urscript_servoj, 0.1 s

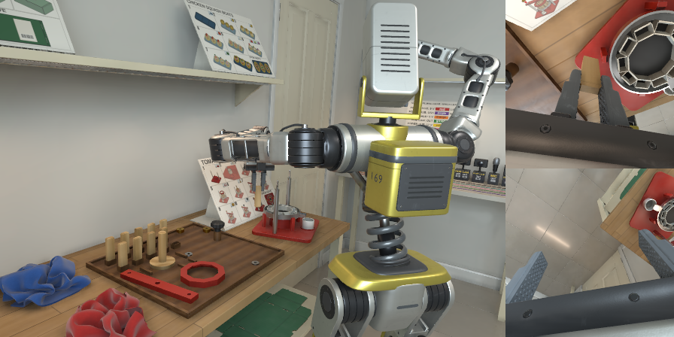R joints -21 143 52 84 -42 108 -144, 378 -244 518, 0 0 -100, 0 100 0, 110. L joints 81 36 -79 79 -98 95 40, 523 201 174, -1 0 -100, -5 -100 0, 22. Torso joints 466. Base. Camera -788 583 522, 95 -26 -20, -26 -97 4
servoj([-0.3732, 2.4878, 0.9121, 1.4598, -0.7313, 1.8806, -2.5179]) # right
rq_move(0) # right
servoj([1.4129, 0.6243, -1.3773, 1.3833, -1.7078, 1.6543, 0.6925]) # left
rq_move(204) # left
set_torso([0.466])
set_base([0.000, 0.000, 0.0000])

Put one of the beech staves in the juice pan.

servoj([1.4416, 0.4311, -1.3930, 1.2077, -1.7175, 1.6456, 0.4848]) # left
rq_move(228) # left
set_base([0.000, 0.000, 0.0003])
